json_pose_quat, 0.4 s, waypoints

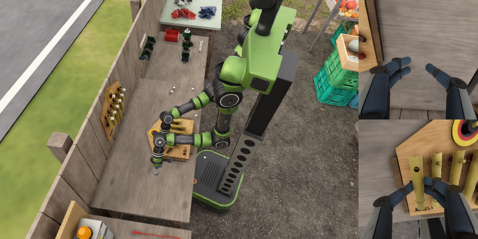R 380 246 877, 1 -5 -100, 29 -95 6, 16, tips 0 -16 144, 12 17 146, -12 17 146. L 329 436 912, 1 0 -100, -30 95 0, 29, tips 0 24 145, 12 -23 146, -12 -22 146. Base. Camera -8 969 2225, 23 -57 -79, -90 -43 4
{"right": {"position": [0.380, 0.246, 0.877], "rotation": [0.027, 0.989, 0.148, 0.003], "gripper": 0.016, "thumb": [0.000, -0.016, 0.144], "index": [0.012, 0.017, 0.146], "middle": [-0.012, 0.017, 0.146]}, "left": {"position": [0.329, 0.436, 0.912], "rotation": [0.002, -0.152, 0.988, -0.001], "gripper": 0.029, "thumb": [0.000, 0.024, 0.145], "index": [0.012, -0.023, 0.146], "middle": [-0.012, -0.022, 0.146]}, "base": [0.000, 0.000, 0.000]}

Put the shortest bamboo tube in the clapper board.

{"right": {"position": [0.380, 0.248, 0.872], "rotation": [0.028, 0.990, 0.139, 0.002], "gripper": 0.001, "thumb": [0.000, -0.006, 0.141], "index": [0.012, 0.009, 0.143], "middle": [-0.012, 0.009, 0.144]}, "left": {"position": [0.330, 0.436, 0.912]}}
